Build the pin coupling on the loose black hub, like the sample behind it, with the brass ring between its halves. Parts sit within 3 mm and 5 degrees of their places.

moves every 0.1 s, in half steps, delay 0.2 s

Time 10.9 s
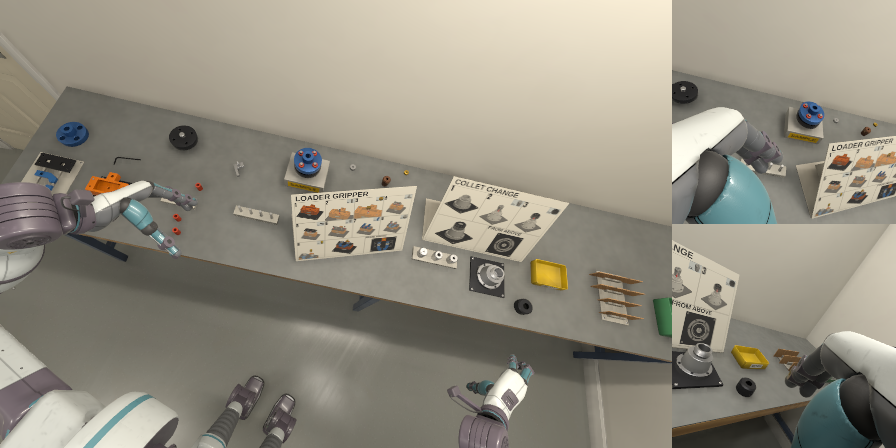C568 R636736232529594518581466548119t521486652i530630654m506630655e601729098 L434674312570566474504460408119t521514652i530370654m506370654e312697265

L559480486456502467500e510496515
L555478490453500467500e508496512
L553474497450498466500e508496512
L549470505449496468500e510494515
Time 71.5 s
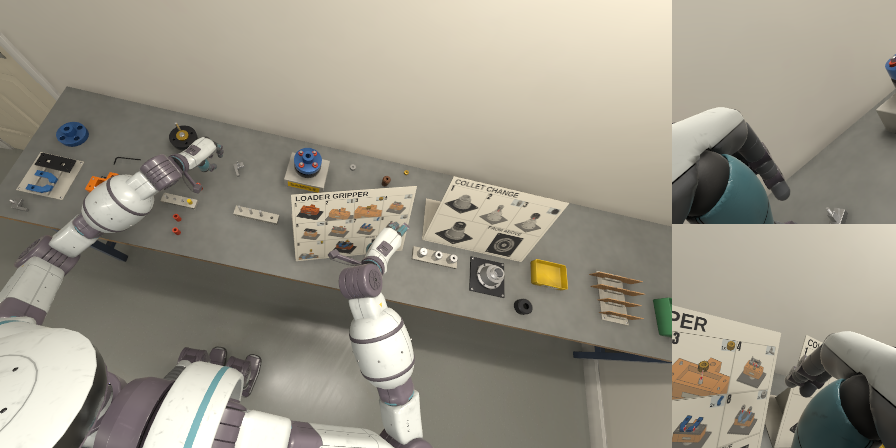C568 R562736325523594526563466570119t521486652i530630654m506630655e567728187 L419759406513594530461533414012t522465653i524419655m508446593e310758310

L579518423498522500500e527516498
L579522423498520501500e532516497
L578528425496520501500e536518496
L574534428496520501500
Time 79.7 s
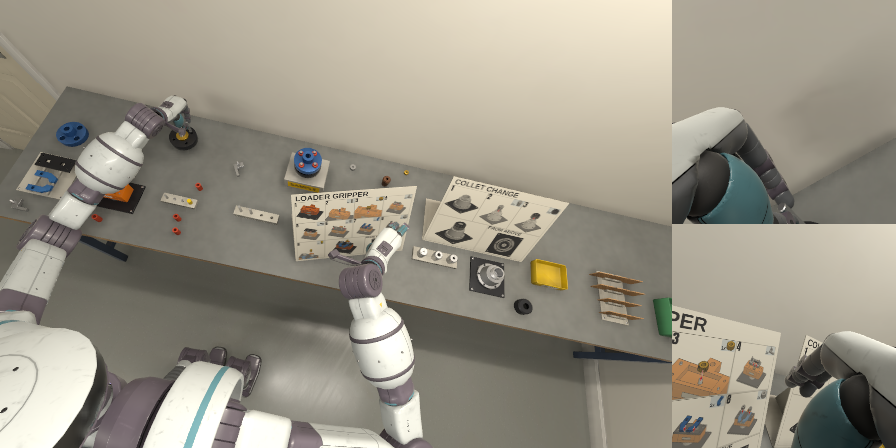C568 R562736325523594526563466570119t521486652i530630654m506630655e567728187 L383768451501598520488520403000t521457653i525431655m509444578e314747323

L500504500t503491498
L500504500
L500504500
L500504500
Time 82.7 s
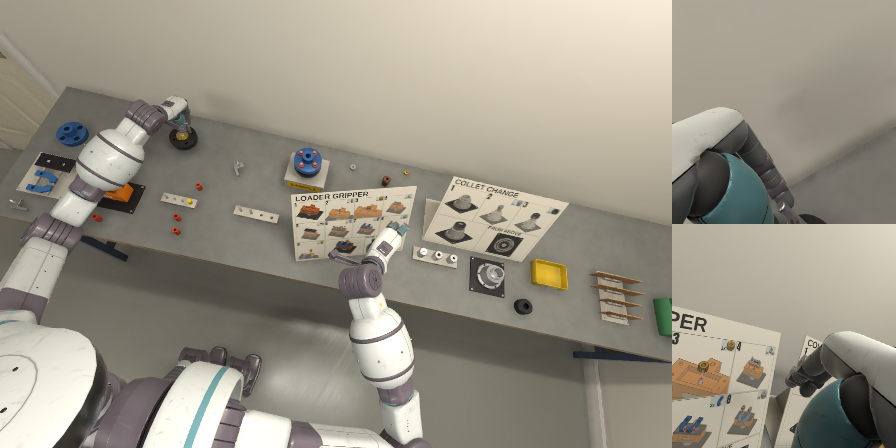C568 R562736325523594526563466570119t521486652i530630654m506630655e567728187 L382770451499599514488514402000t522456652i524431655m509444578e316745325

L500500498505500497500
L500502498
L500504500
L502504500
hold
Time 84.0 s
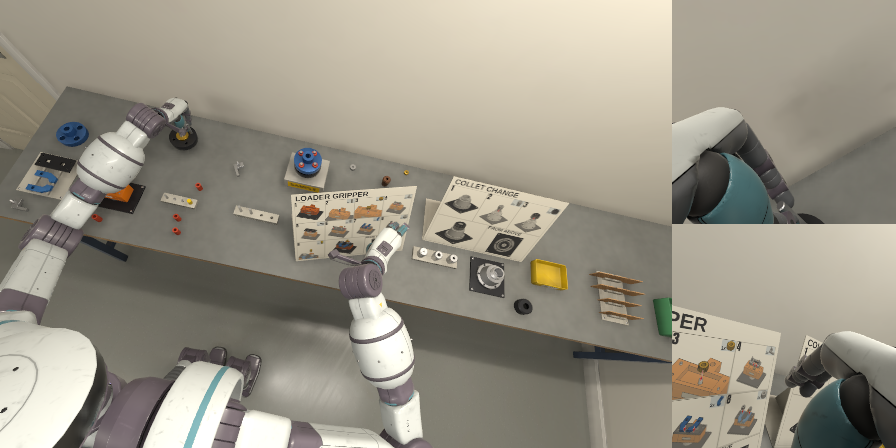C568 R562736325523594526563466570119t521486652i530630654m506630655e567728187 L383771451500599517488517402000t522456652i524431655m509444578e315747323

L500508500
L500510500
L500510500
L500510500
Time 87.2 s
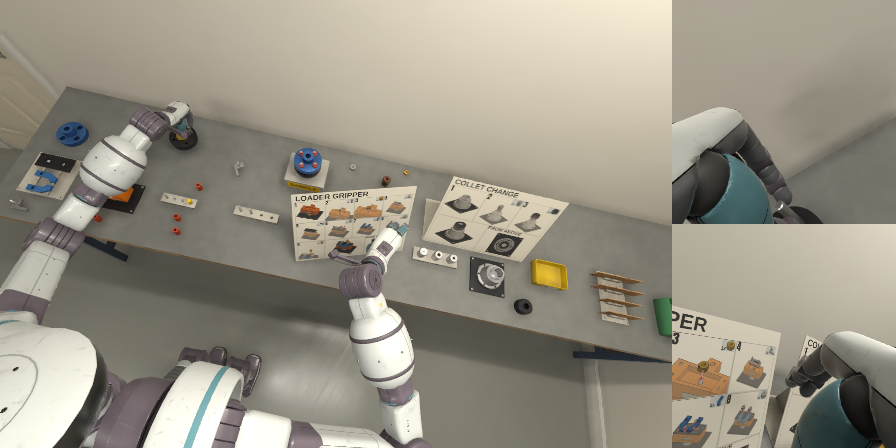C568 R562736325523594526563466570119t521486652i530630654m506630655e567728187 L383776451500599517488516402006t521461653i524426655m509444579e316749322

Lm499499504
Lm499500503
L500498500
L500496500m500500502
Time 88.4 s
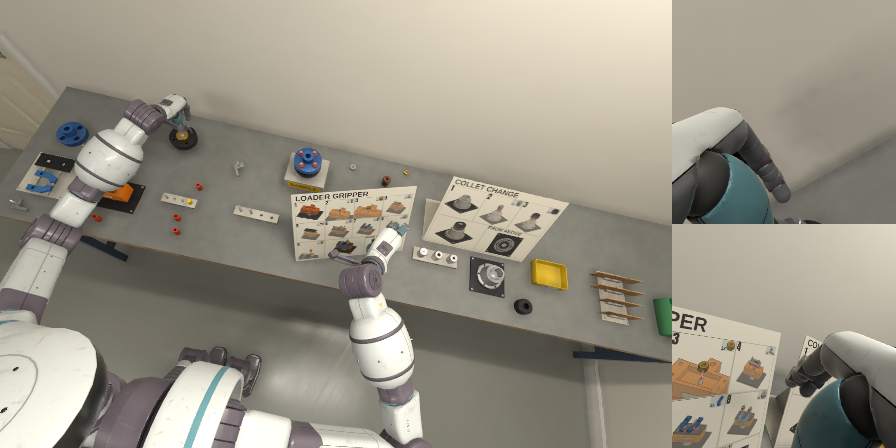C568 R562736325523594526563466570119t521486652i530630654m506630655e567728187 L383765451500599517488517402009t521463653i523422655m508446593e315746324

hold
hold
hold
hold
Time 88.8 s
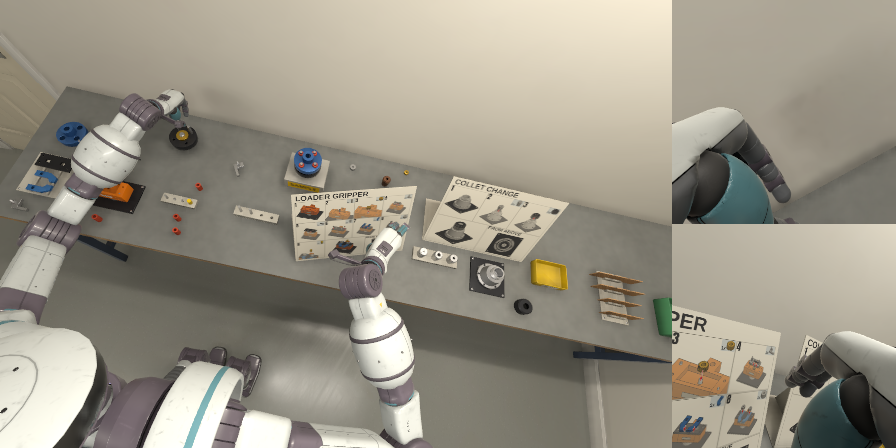C568 R562736325523594526563466570119t521486652i530630654m506630655e567728187 L383761451500599517488516402009t521463653i523422655m508446593e315744325

L500498500
hold
L500498500
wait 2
L506498491502500500500t500501500i500498500
L517498480502504500500t500502500i500497500
L530498462504506499500
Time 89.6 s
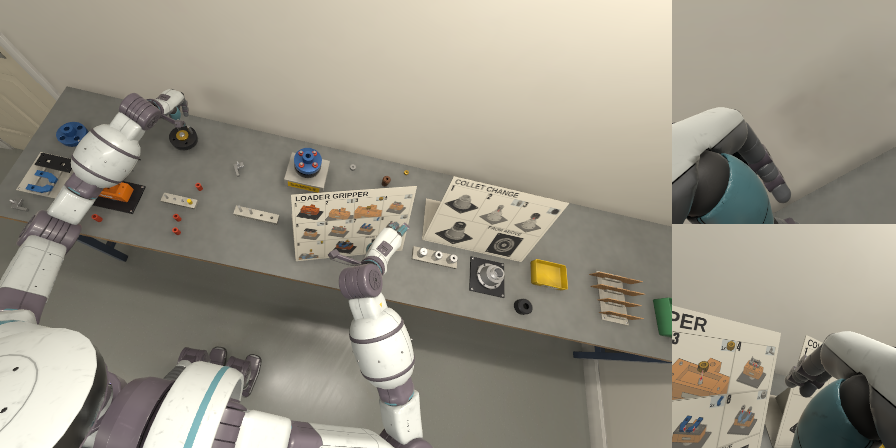C568 R562736325523594526563466570119t521486652i530630654m506630655e567728187 L383761451500599517488516402009t521463653i523422655m508446593e315744325

L537496451507508498500
L548498438511512497500
L555496429514514495500e478528466
L561498420511514497500e480528466
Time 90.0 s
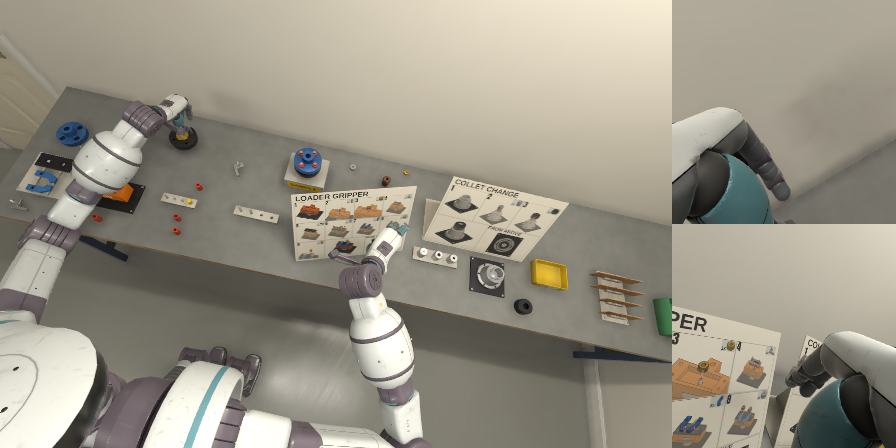C568 R562736325523594526563466570119t521486652i530630654m506630655e567728187 L388760444501598520485520403012t521464654i523419655m508445593e314747322

L564498417509516496500e485526469
L568500416505516497500
L568500416502516499500
L568500416500516498500
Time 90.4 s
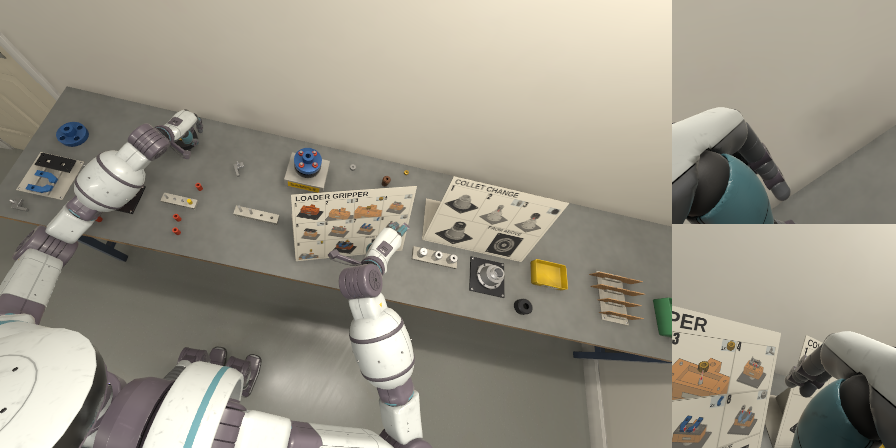C568 R561736325523594526563466570119t521486652i530630654m506630655e567729187 L399759431506596528477528407012t521464654i523419655m508445593e310753315

L568500416500516498500
L566502417500516500500
L568504418500516500500e511516490
L568510418498516500500e513516489
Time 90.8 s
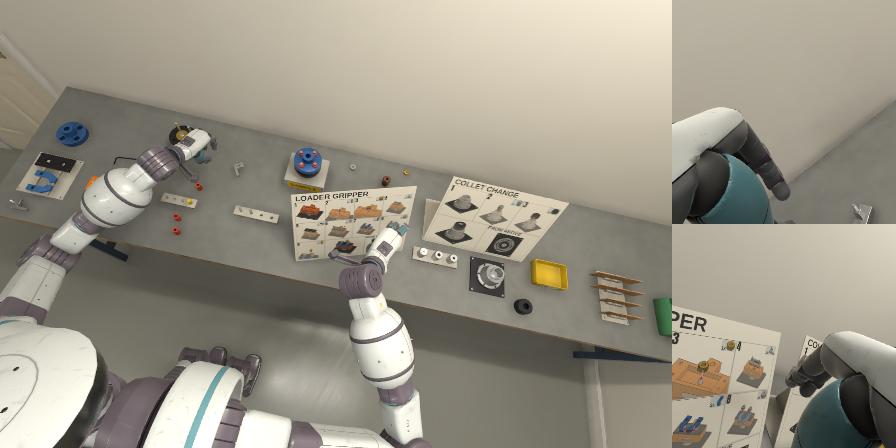C568 R562736325523594526563466570119t521486652i530630654m506630655e567728187 L415759411511595530466531411012t521464654i523419655m508445593e311758311

L568516418498516500500e516520485
L565520419498516500500e518524484
L563526419498516500500e520526484
L563532421498516500500e522526485
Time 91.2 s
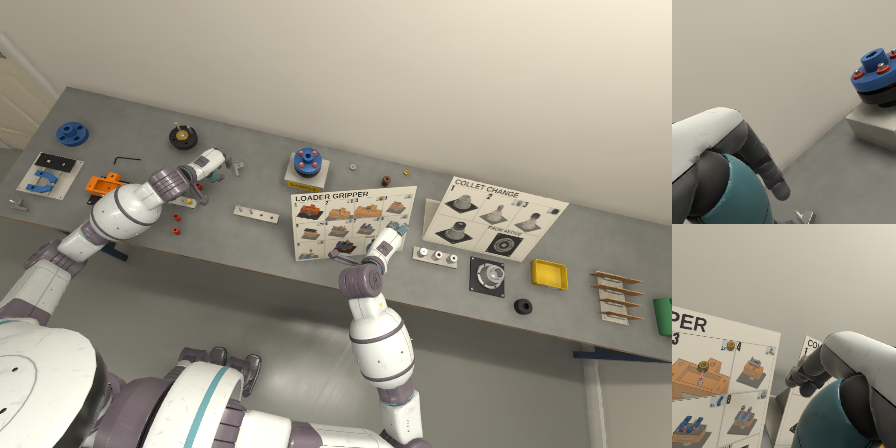C568 R562736325523594526563466570119t521486652i530630654m506630655e567728187 L429760394514595529456532416012t521464654i523419655m508445593e314762308

L562536425498516501500
L553546435498514500500
L542552448498512500500
L527556465500510500500
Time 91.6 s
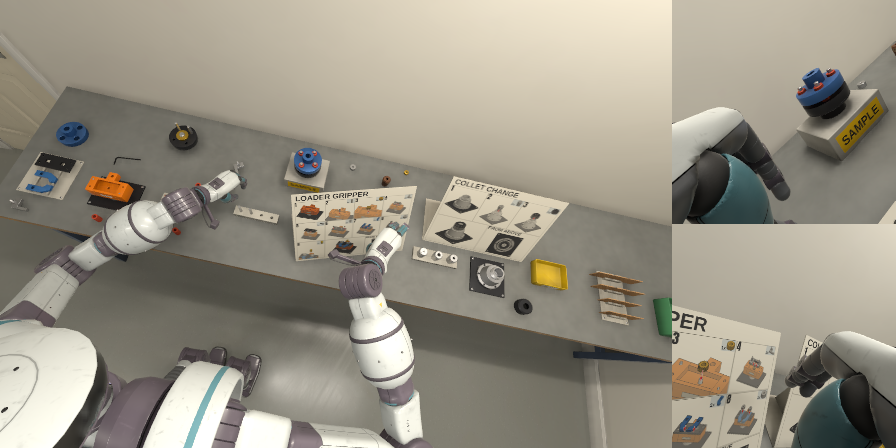C568 R562736325523594526563466570119t521486652i530630654m506630655e567728187 L442767377517595526447531421012t521464654i523419655m508445593e318767305

L515550481500506498500
L506540491
L500526498
L500512500
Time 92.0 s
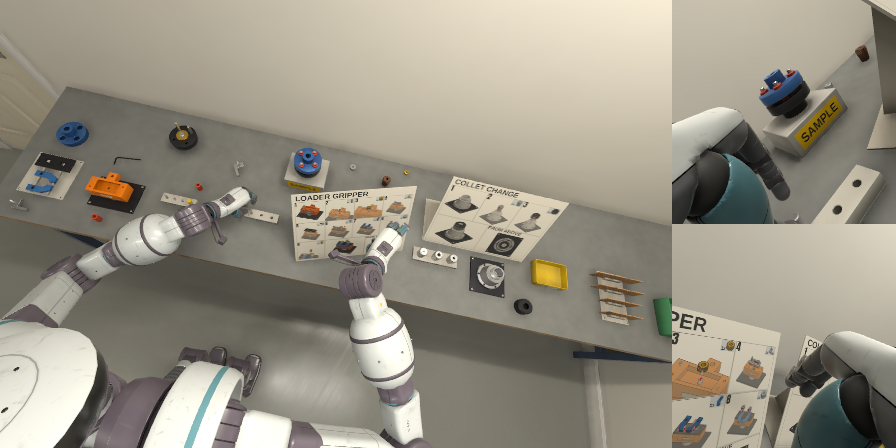C568 R562736325523594526563466570119t521486652i530630654m506630655e567728187 L449778369518595525442531425012t521464654i523419655m508445593e320772299

hold
hold
L500500502
hold
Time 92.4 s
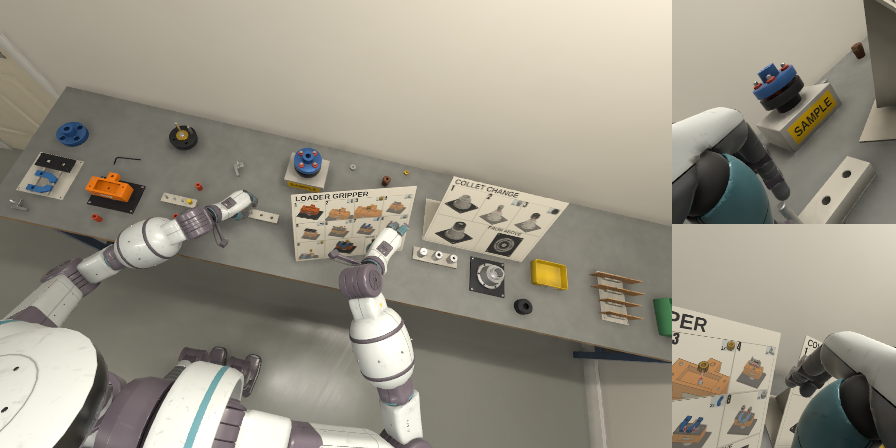C568 R562736325523594526563466570119t521486652i530630654m506630655e567729187 L449781369519595525442531425012t521464654i523419655m508445593e319773298

hold
L499500498t500495500i500505500
Lt500493500i500506500
Li500506500
Lt500494500i501507500
Lt500495500i501506500
Lt500495500i501507500
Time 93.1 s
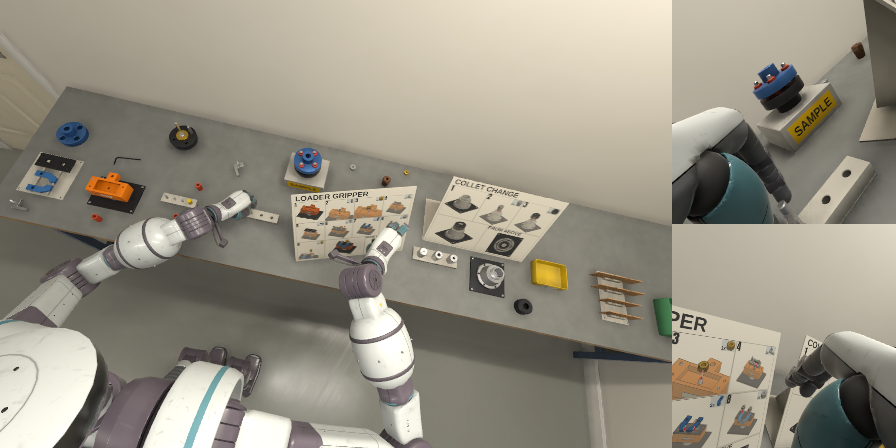C568 R562736325523594526563466570119t521486652i530630654m506630655e567729187 L449781369519595525442531425004t521459654i524425655m508445593e319773297

Lt500497499i500504499
Lt501494497i501507497m500500498
L500498500t501490496i501509496m500501496
L500490500
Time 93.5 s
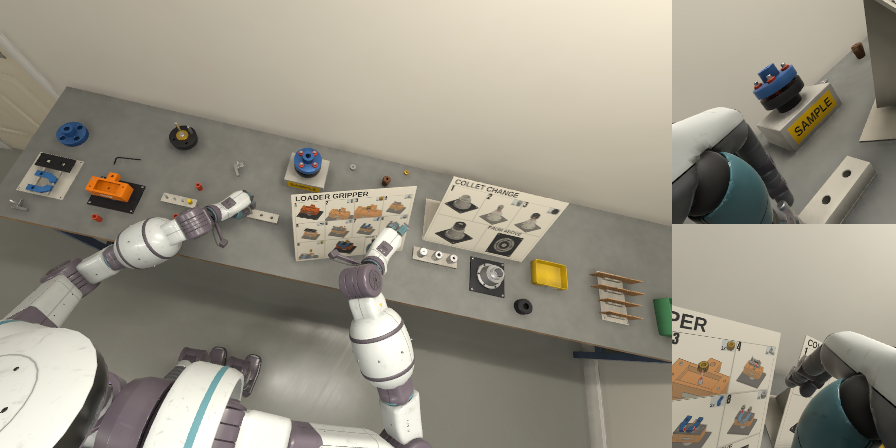C568 R562736325523594526563466570119t521486652i530630654m506630655e567729187 L449781369519595525442531425000t521456654i524429656m508445593e319773297

L500480500i501509497m501500496
L500468500m501500496
L500454500m500500496e502482525
L502436500m500500496
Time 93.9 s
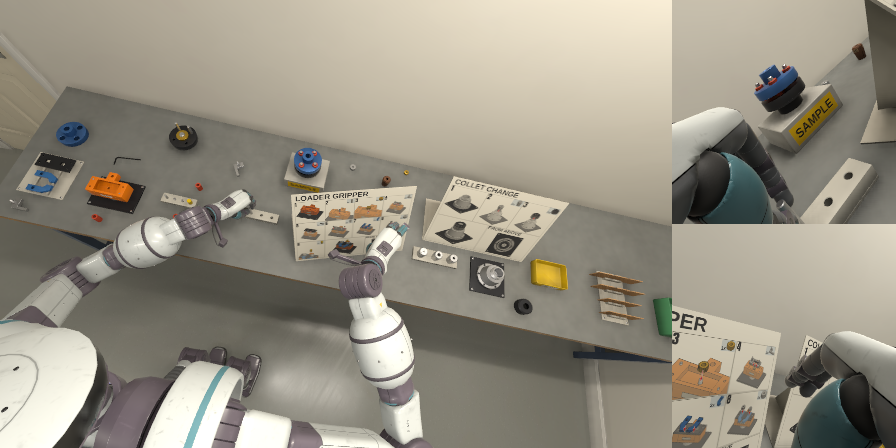C568 R562736325523594526563466570119t521486652i530630654m506630655e567729187 L448779369519595525442531425000t521455653i524430655m508446589e319773298

L500428500
L500434500t502491497m500500496
L500448500
L502468500m500500497
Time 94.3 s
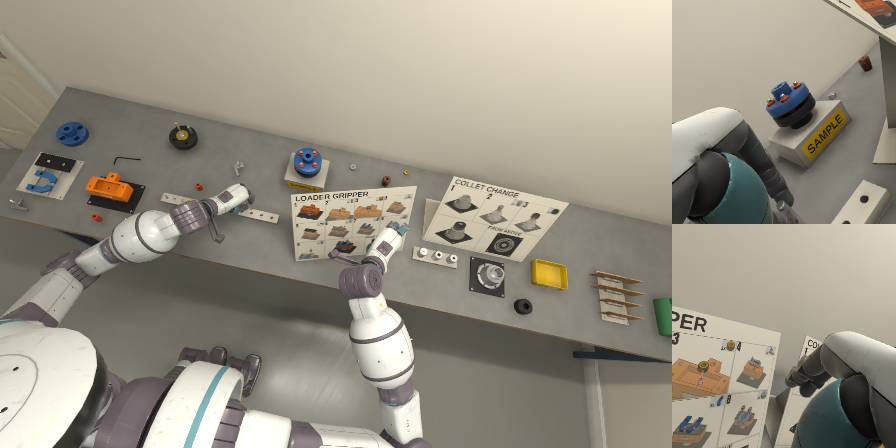C568 R562736325523594526563466570119t521486652i530630654m506630655e567728187 L448767369519595525442532425000t521455653i524430655m509446584e321769304

Lm500499498
hold
hold
L490496508500498500500
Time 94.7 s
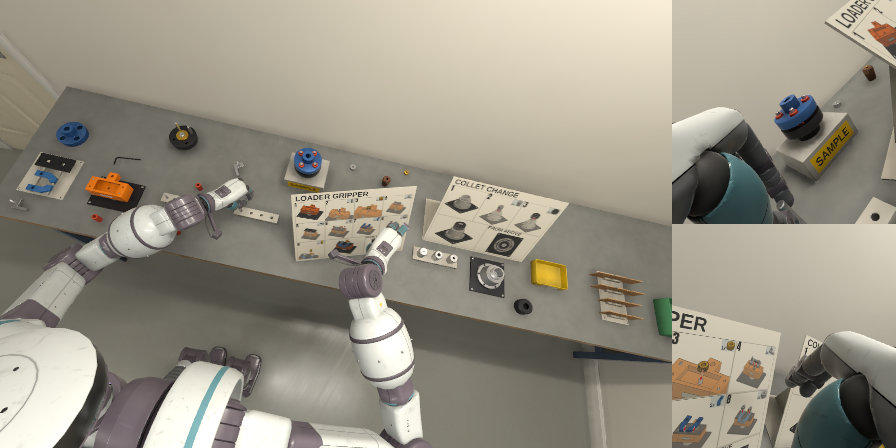C568 R562736325523594526563466570119t521486652i530630654m506630655e567728187 L449760369519595525442531425000t521455653i524430655m509445580e323767307

L479492518500496502500
L466486531500492502500
L455482540500488500500
L442478552500484500500e468480506
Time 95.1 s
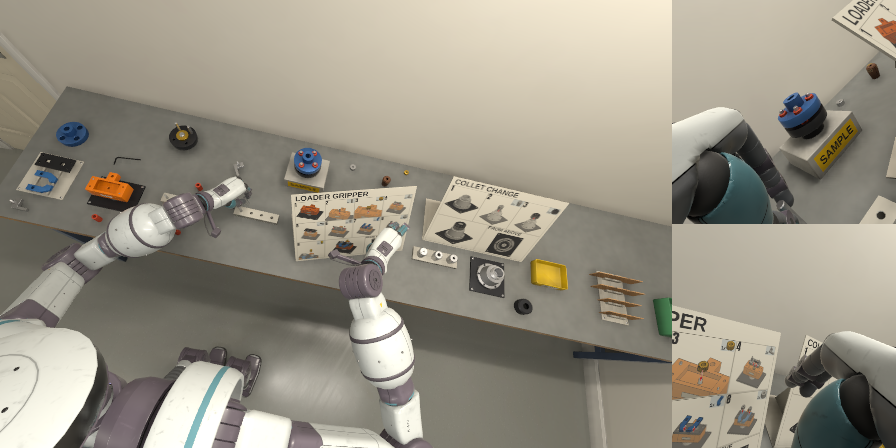C568 R562736325523594526563466570119t521486652i530630654m506630655e567729187 L447759370518595525443531424000t521455653i524430655m509445579e322767308

L432476559502482500500
L424474568502482499500
L421480571502480499500
L418480574502478500500
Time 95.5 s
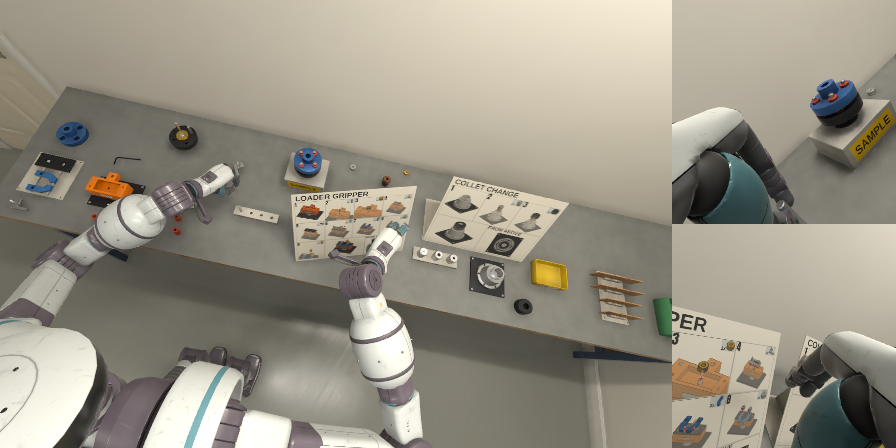C568 R562736325523594526563466570119t521486652i530630654m506630655e567728187 L435755381516595527451531419000t521455653i524430655m509445579e316763309

L418484574501478502500
L418488574500480502500e469476507
L418492574500480502500e472476505
L417496576500478500500e476480504
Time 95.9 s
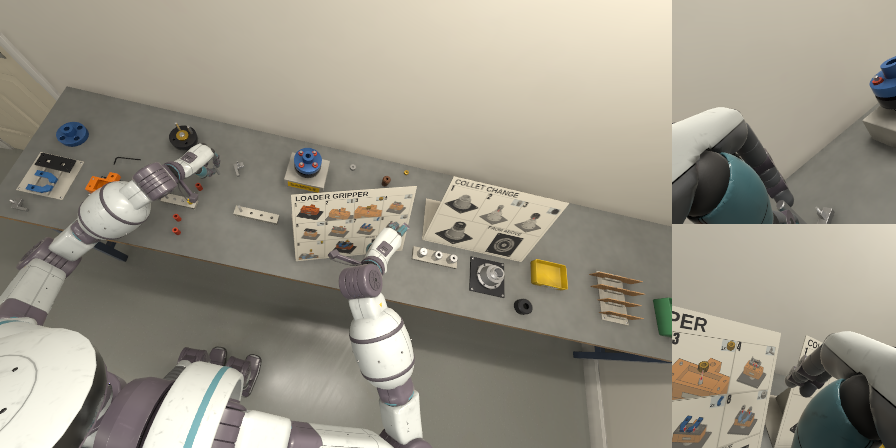C568 R562736325523594526563466570119t521486652i530630654m506630655e567728187 L418751396512595529463532413000t521455653i524430655m509445579e309759309

L418500574500478500500
L418504574501478502500
L418502574501480502500
L417506576497480503500
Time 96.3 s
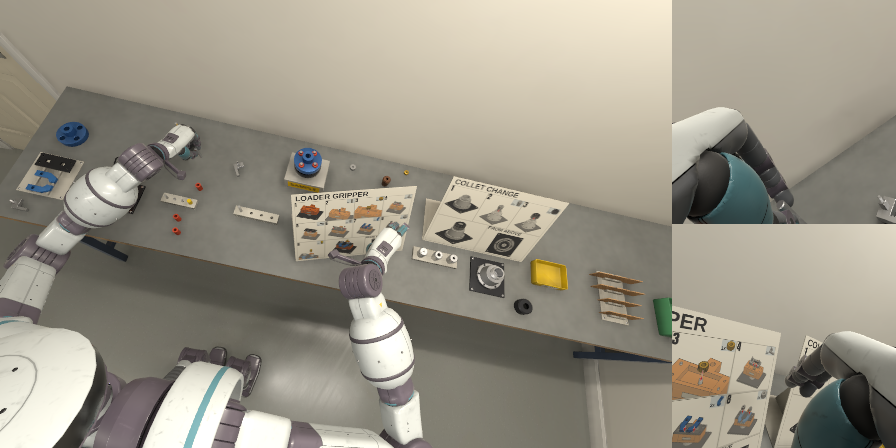C568 R562736325523594526563466570119t521486652i530630654m506630655e567729187 L403750410508595530475531408000t521455653i524430655m509445579e304755310

L417508576495478503500
L419514577493478504500e502476523
L422522574490478506500e504476526
L433534562490480506500
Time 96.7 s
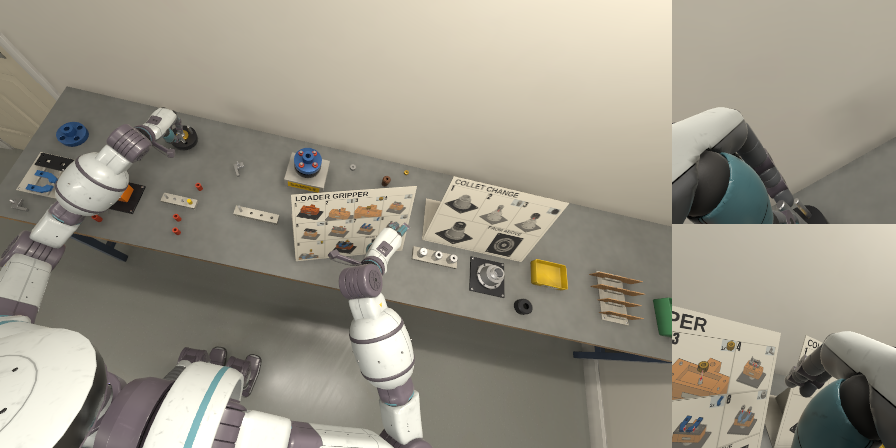C568 R562736325523594526563466570119t521486652i530630654m506630655e567728187 L385751426502596529488529405000t521455653i524430655m509445579e303751312

L449550547493484504500
L470556528497490503500
L489554512
L500544500
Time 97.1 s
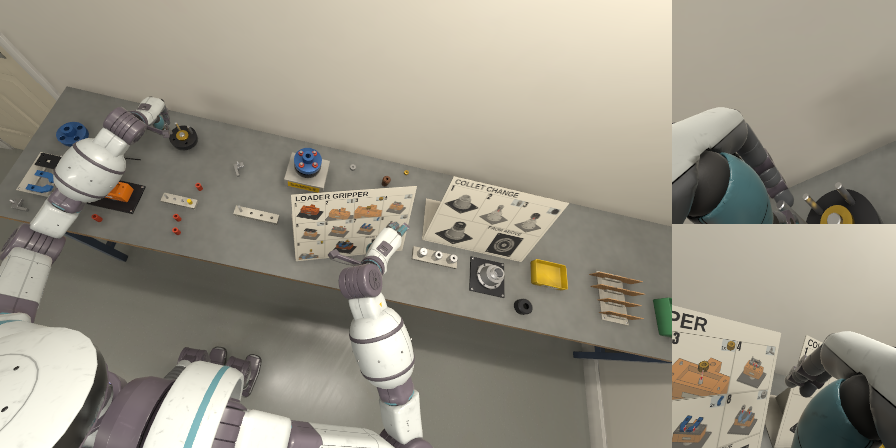C568 R562736325523594526563466570119t521486652i530630654m506630655e567729187 L369759440495598521503521402000t521455653i524430655m509445579e304748317

L500530498
L502514499
hold
hold
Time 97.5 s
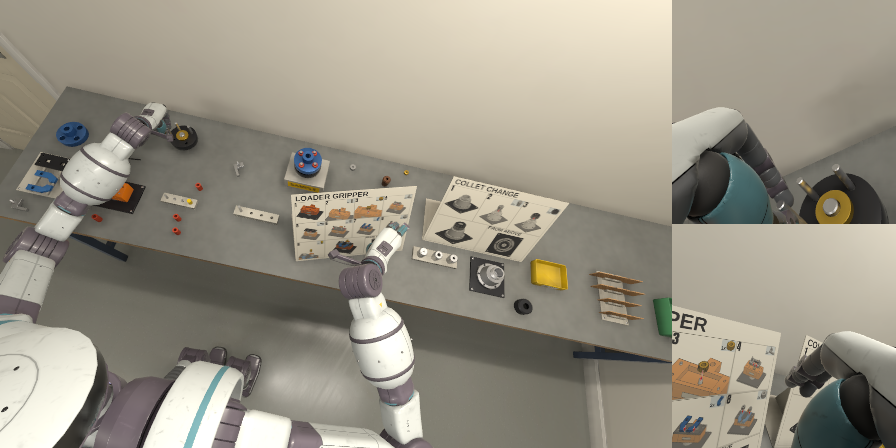C568 R562736325523594526563466570119t521486652i530630654m506630655e567729187 L367768442494598520504521402000t521455653i524430655m509445579e305751315

L500500500
hold
L500504500500500498500
L500506500
L498506500500500498500
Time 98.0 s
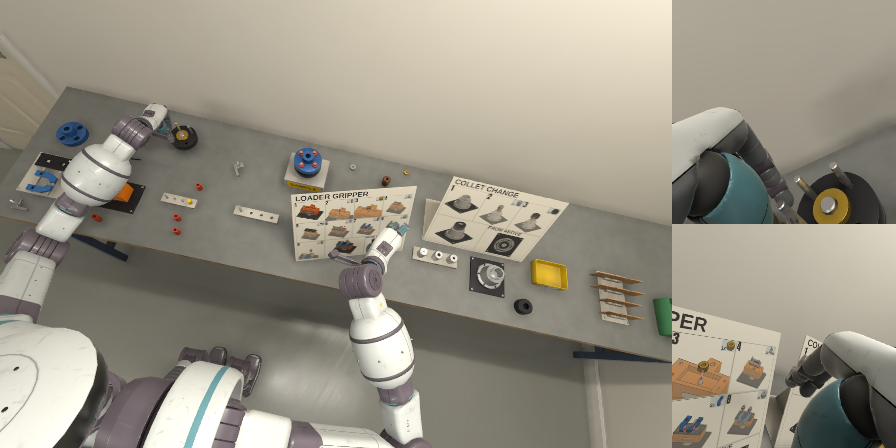C568 R562736325523594526563466570119t521486652i530630654m506630655e567729187 L367768442494598521504521402000t521455653i524430655m509445579e305751314

L498504500500498498500
L500506500
hold
L500504500
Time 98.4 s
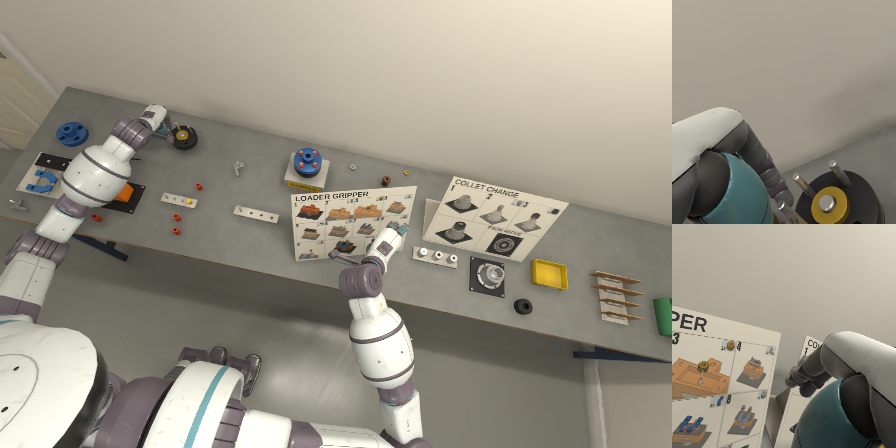C568 R562736325523594526563466570119t521486652i530630654m506630655e567729187 L367770442496598521505521402000t521455653i524430655m509445579e305752314

hold
L500504500
L500502500
L500504500
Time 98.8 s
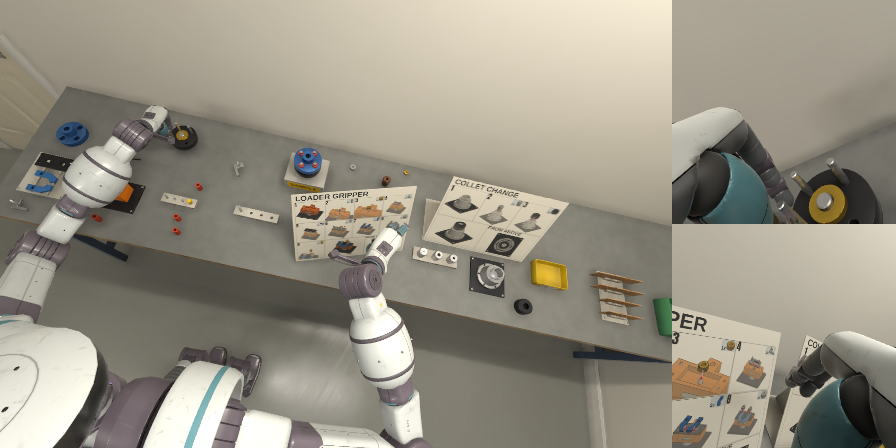C568 R562736325523594526563466570119t521486652i530630654m506630655e567729187 L367771442495598521505521402000t521455653i524430655m509445579e305752313

L500504500
L500504500
L500504500
L500506500
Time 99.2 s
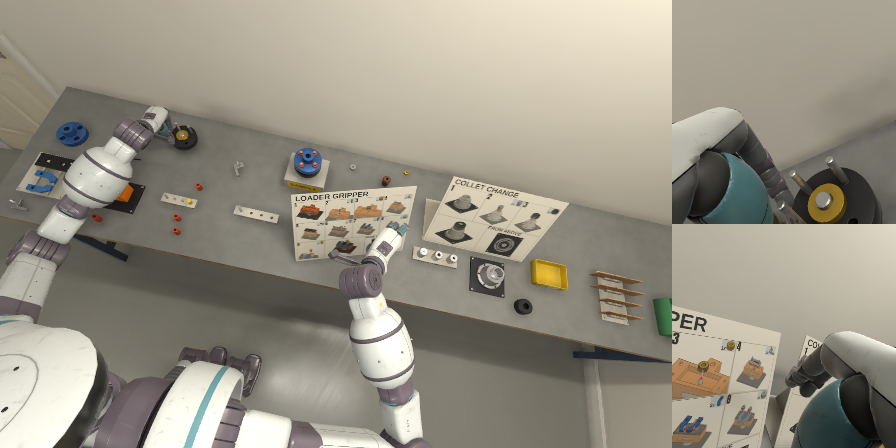C568 R562736325523594526563466570119t521486652i530630654m506630655e567729187 L367772442495598521505521402000t521455653i524430655m509445579e305753313

L500508500
L500510500
L500510500
L500510498
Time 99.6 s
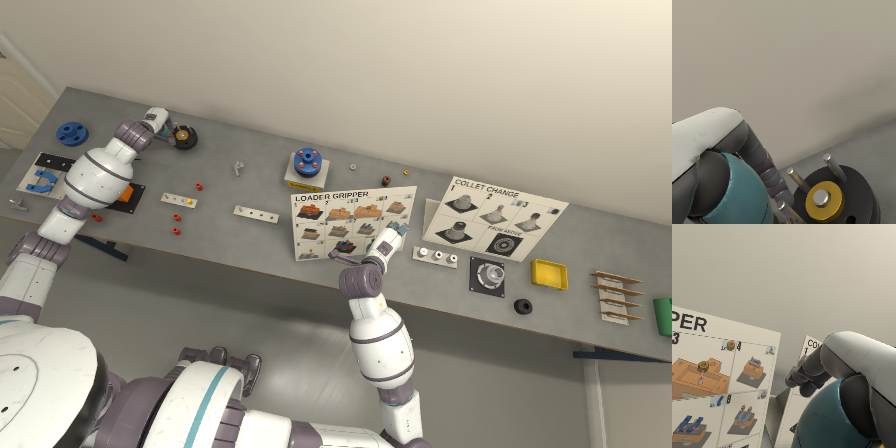C568 R562736325523594526563466570119t521486652i530630654m506630655e567729187 L367773442495598521505521402000t521455653i524430655m509445579e306753313

L500510498
L500508500
L500508500t503491498m500499499
L500508500
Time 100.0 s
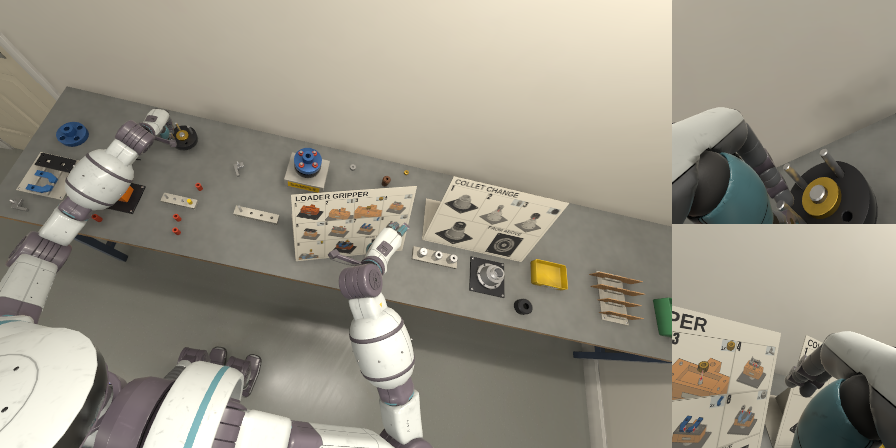C568 R562736325523594526563466570119t521486652i530630654m506630655e567729187 L367775442495598521505521402000t521455653i524430655m509445579e306754312

L500506500
L500500500
hold
hold
